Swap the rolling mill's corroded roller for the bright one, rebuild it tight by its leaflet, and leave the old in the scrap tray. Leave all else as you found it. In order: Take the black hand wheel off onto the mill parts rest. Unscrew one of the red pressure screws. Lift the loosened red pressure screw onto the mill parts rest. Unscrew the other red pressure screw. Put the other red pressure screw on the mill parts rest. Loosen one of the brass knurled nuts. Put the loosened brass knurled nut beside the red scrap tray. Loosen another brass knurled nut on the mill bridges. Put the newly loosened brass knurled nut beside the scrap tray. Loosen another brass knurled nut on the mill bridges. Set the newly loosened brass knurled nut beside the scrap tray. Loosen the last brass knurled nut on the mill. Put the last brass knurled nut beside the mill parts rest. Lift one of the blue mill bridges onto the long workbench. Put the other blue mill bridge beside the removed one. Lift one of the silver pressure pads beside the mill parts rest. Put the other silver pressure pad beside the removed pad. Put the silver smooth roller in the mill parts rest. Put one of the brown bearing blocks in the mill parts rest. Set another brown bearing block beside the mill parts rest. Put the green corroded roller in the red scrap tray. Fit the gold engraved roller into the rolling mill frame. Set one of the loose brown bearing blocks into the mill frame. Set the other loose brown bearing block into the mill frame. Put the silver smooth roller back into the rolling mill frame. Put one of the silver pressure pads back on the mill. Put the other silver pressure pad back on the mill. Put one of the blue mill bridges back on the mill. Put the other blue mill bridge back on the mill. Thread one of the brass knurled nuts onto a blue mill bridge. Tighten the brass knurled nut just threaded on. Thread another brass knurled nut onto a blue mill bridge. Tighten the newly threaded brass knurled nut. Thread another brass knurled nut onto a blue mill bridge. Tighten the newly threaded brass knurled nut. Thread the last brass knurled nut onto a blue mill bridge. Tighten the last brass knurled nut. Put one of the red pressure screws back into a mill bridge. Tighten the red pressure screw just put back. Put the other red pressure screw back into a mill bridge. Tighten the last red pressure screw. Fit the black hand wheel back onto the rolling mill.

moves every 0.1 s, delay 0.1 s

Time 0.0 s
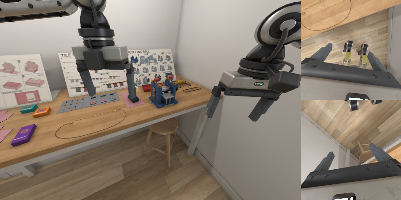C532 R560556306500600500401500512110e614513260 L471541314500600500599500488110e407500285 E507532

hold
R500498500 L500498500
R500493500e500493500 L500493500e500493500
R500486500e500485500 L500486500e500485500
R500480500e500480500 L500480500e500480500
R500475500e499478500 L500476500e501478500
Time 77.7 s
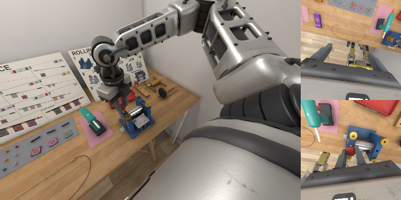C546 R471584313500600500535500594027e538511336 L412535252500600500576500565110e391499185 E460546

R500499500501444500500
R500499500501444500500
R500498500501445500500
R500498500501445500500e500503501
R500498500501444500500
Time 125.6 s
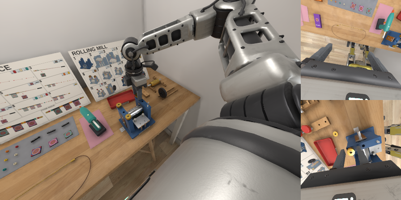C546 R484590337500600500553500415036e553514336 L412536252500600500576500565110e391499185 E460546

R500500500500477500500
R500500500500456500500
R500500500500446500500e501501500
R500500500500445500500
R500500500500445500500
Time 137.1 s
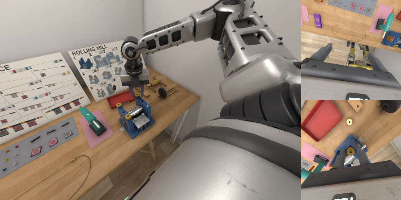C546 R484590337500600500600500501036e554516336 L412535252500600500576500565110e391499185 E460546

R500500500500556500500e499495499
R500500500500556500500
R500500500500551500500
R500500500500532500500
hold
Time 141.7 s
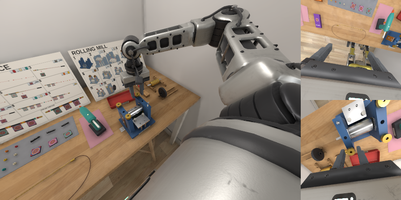C546 R484589337500600500409500459036e555521337 L412535252500600500576500565110e391499185 E460546

R500500500500555500500
R500500500500555500500e499494499
R500501500500556500500
R500500500500556501500
R500500500500555500500
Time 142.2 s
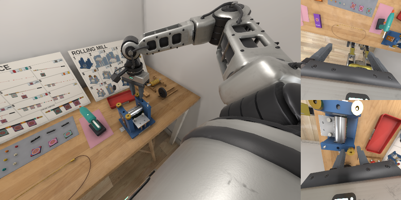C546 R484590337500600500419500559036e555519337 L412535252500600500576500565110e391499185 E460546

R500500500500555500500e499497500
R500500500500555500500
R500500500500555500500
R500500500500556500500e500496499
R500499500500556500500
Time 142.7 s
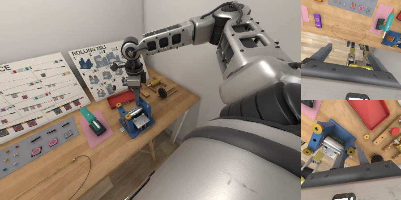C546 R484590337500600500509500600036e554519337 L412536252500600500576500565110e391499185 E460546

R500499500500555500500
R500500500500555500500e499494499
R500500500500556500500
R500500500500556500500
R500500500500555500500
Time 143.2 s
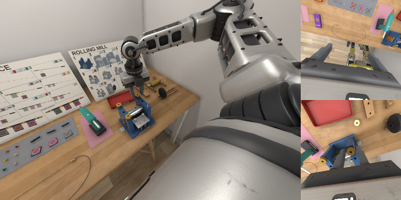C546 R484590337500600500591500541036e554516336 L412535252500600500576500565110e391499185 E460546

R500500500500555500500
R500500500500555500500e499494499
R500500500500556500500
R500500500500556500500
R500501500500552500500
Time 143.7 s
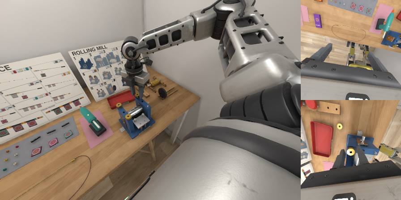C546 R484590337500600500582500442036e554515336 L412536252500600500576500565110e391499185 E460546

R500500500500532500500
R500500500500511500500
hold
hold
R500499500500477500464e499498499
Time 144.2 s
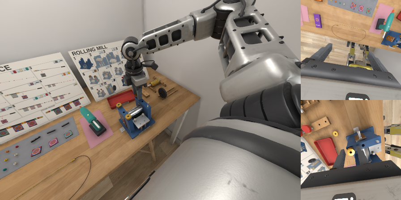C546 R484590337500600500553500415036e554515336 L412536252500600500576500565110e391499185 E460546

R500499500500454500500
R500500500500445500500
R500500500500444500500
R500500500500444500500e500503501
R500500500500445500500
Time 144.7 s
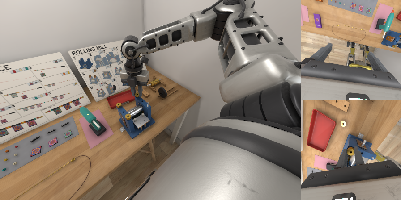C546 R484589337500600500599500485021e554516336 L412535252500600500576500565110e391499185 E460546

R500500500500445500500
R501500500500444500500e501502500
R501500500501444500500
R501499500501444500500
R501499500500445500500
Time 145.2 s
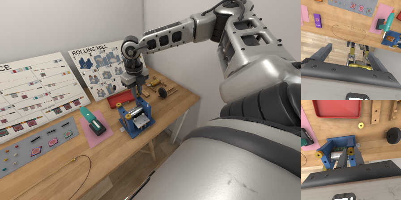C546 R484589337500600500554500584021e555518337 L412535252500600500576500565110e391499185 E460546

R501499500500445500500e500501500
R501499500500444500500
R501499500500444500500
R501499500501445500500
R501499500501445500500e500500500
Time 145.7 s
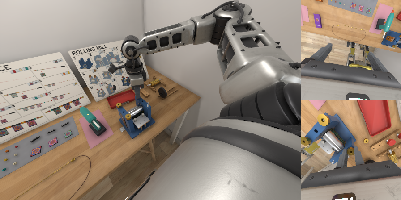C546 R484589337500600500464500593021e555519337 L412535252500600500576500565110e391499185 E460546

R501499500500445500500
R501499500500444500500
R501499500501444500500
R501498500501445500500e500501500
R500498500500445500500
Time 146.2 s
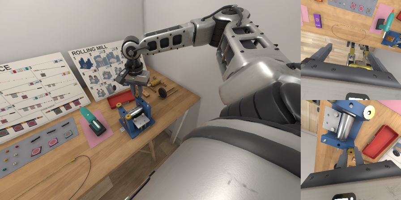C546 R484589337500600500401500516021e555521337 L412536252500600500576500565110e391499185 E460546

R500498500500444500500
R500498500501444500500e500500500
R500498500501445500500
R500498500500445500500
R500498500500448500500
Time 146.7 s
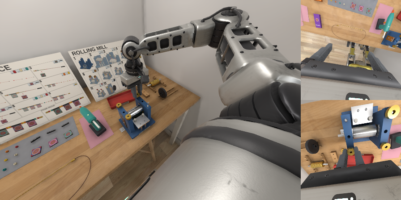C546 R484589337500600500437500423021e556522337 L412536252500600500576500565110e391499185 E460546

R500499500500467500500e499500500
hold
hold
hold
R500493500
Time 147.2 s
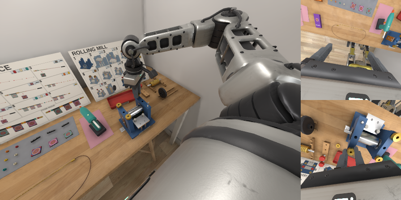C546 R484589337500600499471499404021e555522337 L412536252500600500576500565110e391499185 E460546

R500485500
R501482500
R500484501500503500500
R497488503500520500500
R495494506500539500500e494491499
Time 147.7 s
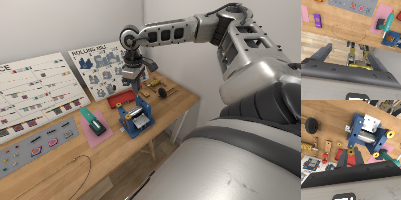C546 R484582337500600500466499406021e556520337 L412536252500600500576500565110e391499185 E460546

R494500507500548499500e492494500
R493504508500549500500e492498501
R493508508500549500500e494499501
R494509507500549500500
R494510507500549500500
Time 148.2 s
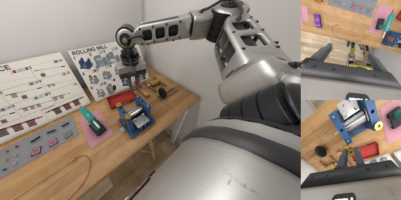C546 R481583341500600500405500468021e552518337 L412535252500600500576500565110e391499185 E460546

R494511507500549501500
R495512507501550501500
R495512506500550500500e492499501
R495513506500549500500e490499501
R494513506500549500500e492501501
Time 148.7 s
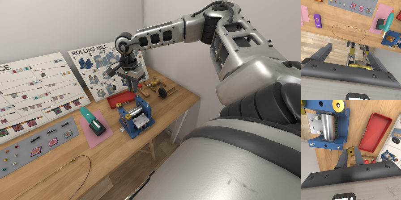C546 R478589345500600500418500557021e548519338 L412535252500600500576500565110e391499185 E460546

R496515506500549500500e492503501
R496515505500549500500e492503501
R496516504500549501500e493503501
R496517504500550500500
R497519504500550500500
